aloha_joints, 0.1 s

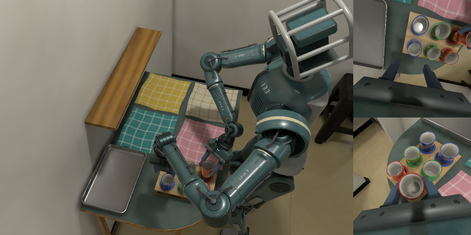R joints 75 -10 -122 109 22 -62 90, 263 180 870, 36 53 -77, 83 -56 0, 55. L joints 75 62 -88 111 79 -82 -40, 419 282 945, 1 0 -100, -100 -2 -1, 61. Torso joints 460. Base. Camera 239 876 2064, 14 -61 -78, -97 -26 2
[1.315, 1.088, -1.529, 1.934, 1.387, -1.431, -0.697, 0.55, 1.315, -0.169, -2.128, 1.896, 0.379, -1.078, 1.577, 0.50, 0.460, 0.000, 0.000, 0.000]

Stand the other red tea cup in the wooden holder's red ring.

[1.315, 1.088, -1.529, 1.934, 1.387, -1.431, -0.697, 0.55, 1.301, -0.169, -2.136, 1.888, 0.365, -1.075, 1.579, 0.47, 0.460, 0.000, 0.000, 0.000]
